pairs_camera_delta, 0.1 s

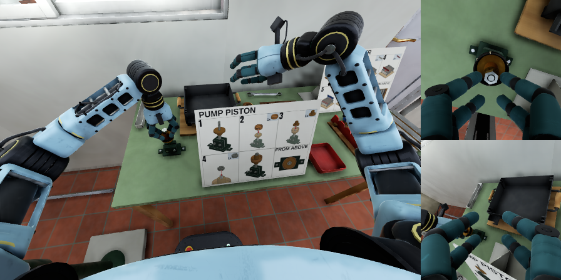R 87 -197 437, -63 -6 77, 77 -10 62, 30, tips 19 -23 131, 19 23 131, -19 23 131, -19 -23 131. L -169 -27 553, 0 60 80, 91 -33 25, 23, tips 18 20 131, 19 -19 131, -19 -16 130, -19 16 130. Base. Camera 1373, 0 -60 -80

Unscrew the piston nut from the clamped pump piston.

R: position x=+0 y=+0 z=+0 rotation rx=+0.1 ry=+0.0 rz=+0.0 grip=+1 thumb thumb_x=+0 thumb_y=+0 thumb_z=+0 index index_x=+0 index_y=+0 index_z=+0 middle middle_x=+0 middle_y=+0 middle_z=+0 ring ring_x=+0 ring_y=+0 ring_z=+0 | L: position x=-4 y=+0 z=-1 rotation rx=-0.1 ry=+6.9 rz=+9.2 grip=+1 thumb thumb_x=+1 thumb_y=+0 thumb_z=+0 index index_x=+0 index_y=-1 index_z=+0 middle middle_x=+0 middle_y=-3 middle_z=+1 ring ring_x=+0 ring_y=+4 ring_z=+1 | base forward=+0 left=+0 turn_left=+0.0
